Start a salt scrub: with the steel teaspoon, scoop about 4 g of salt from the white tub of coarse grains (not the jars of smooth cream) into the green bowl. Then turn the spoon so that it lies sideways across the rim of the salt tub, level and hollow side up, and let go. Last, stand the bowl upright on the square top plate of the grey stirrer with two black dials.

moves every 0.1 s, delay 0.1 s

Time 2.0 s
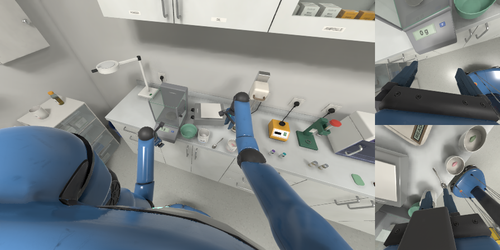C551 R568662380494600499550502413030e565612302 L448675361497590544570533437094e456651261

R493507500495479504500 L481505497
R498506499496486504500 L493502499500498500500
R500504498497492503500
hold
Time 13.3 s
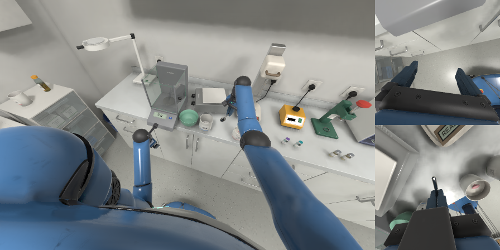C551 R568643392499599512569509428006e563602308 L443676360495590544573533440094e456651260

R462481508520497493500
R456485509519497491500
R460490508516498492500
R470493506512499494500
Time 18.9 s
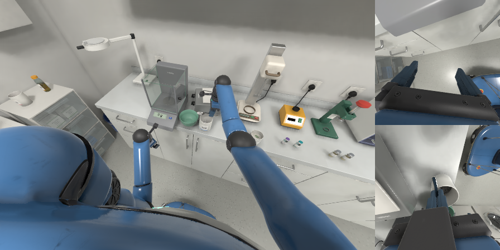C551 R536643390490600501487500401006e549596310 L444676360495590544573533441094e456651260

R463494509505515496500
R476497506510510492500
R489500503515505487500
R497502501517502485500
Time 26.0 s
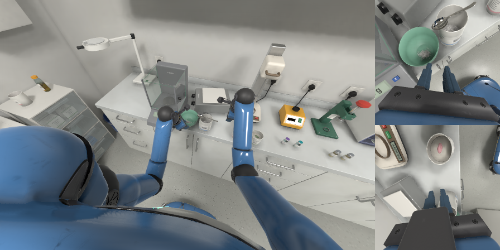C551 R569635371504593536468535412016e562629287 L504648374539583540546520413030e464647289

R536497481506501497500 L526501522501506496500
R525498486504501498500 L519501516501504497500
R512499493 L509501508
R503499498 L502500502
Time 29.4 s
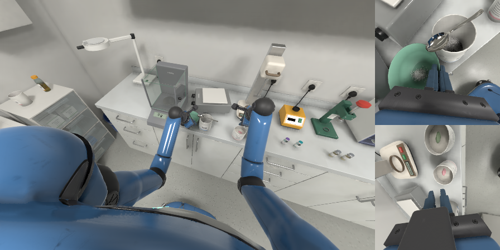C551 R580634365506591542468542415016e567633281 L514659383545581538540519411007e466645292

L496499490
L492497479
L490495474
L490493474
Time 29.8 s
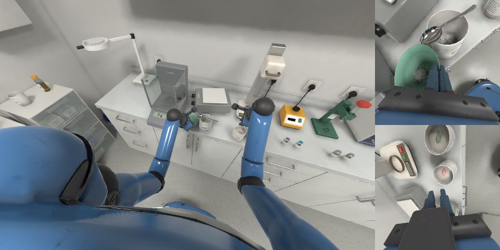C551 R580634365506591542468541415016e567633280 L512658375545581538540519411006e464648286

L491490474
L492485477
L497474488
L502462499499500501500
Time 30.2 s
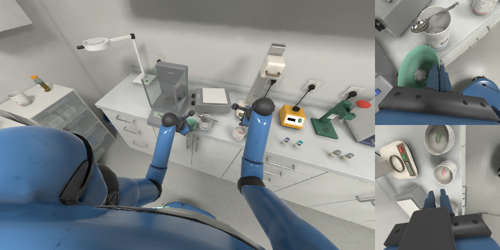C551 R580634365506591542468542415016e567633281 L509651367545581538540519411006e462649282

R500500500 L505455505
L508455509500500500500
L513459516
L519465522
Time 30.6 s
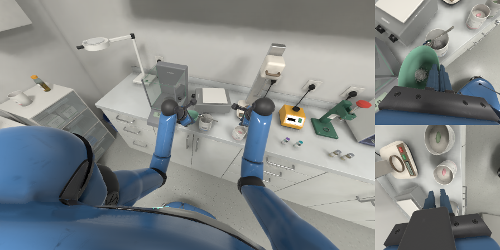C551 R580634365506591542468542415016e567633281 L512632371545581537540519410006e468643297

L525477529
L530489535
L532496537
L533499537
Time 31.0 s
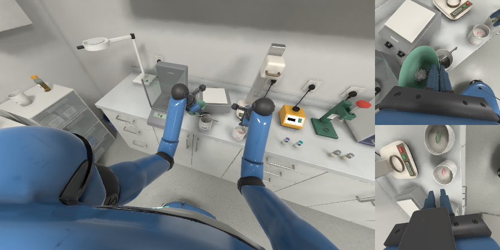C551 R580634365507591542468542415016e567633281 L524626385545582536540518410006e476634311

L532499537
L532499537
L532500538
L532500538
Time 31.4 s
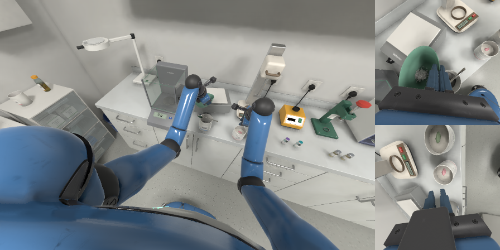C551 R580634365507591542468542415016e567633281 L539626402545582536540518410006e484623321

L533500537
L532500537
L528502534
L524504529
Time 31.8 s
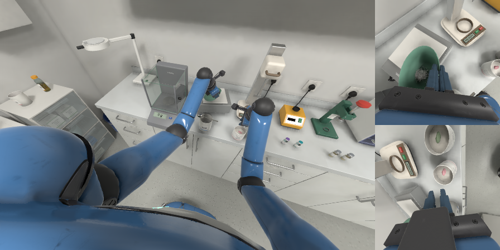C551 R580634365507591542468542415016e566633280 L552626418545582536540518410006e492607330

L521508525
L518511521
L511511514
L506510507
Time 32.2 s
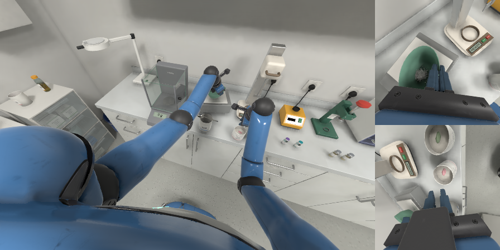C551 R580634365506591542468542415016e566633280 L560631427545582537540518410006e496593335

L502510503
L500509501
L499505500
hold
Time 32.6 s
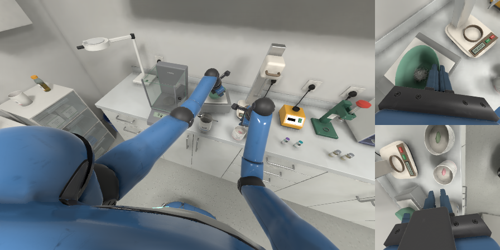C551 R580634365506591542468542415016e567633281 L561634428545581538541519411006e497593336

hold
hold
hold
hold
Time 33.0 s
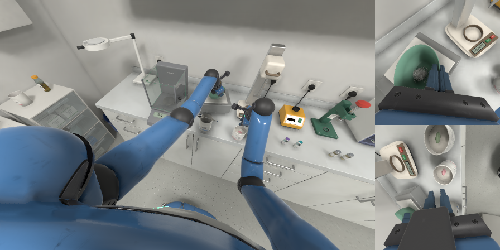C551 R580634365506591542468542415016e567633281 L561634428545581538541519411006e497593336

L500500501500500500500
hold
hold
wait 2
L500500500
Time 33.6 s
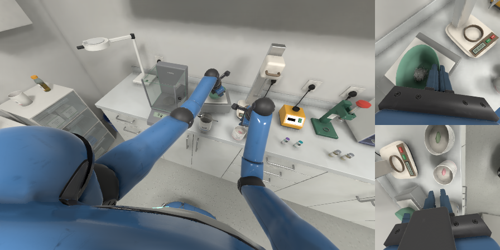C551 R580634365506591542468542415016e567633281 L561634428545581538541519411006e497593336

hold
hold
hold
L500500500500500500524
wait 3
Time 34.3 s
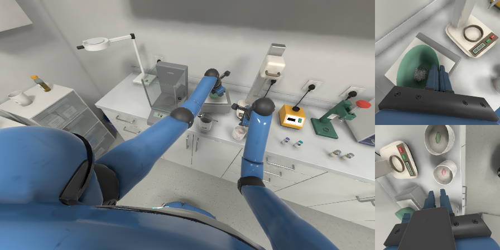C551 R580634365506591542468542415016e567633281 L561633428545581538541519411006e497593336

hold
hold
L499498499
L495491495
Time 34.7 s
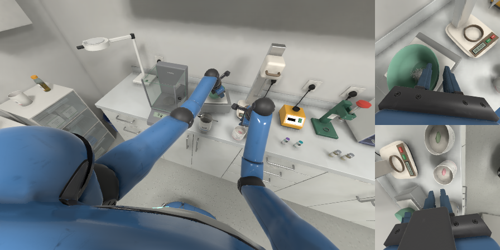C551 R580634365506591542468542415016e567633281 L561634428545581538541519411030e496593335

L490483490
L485477485499499502500
L481474480498498505540
L478473472498497509500
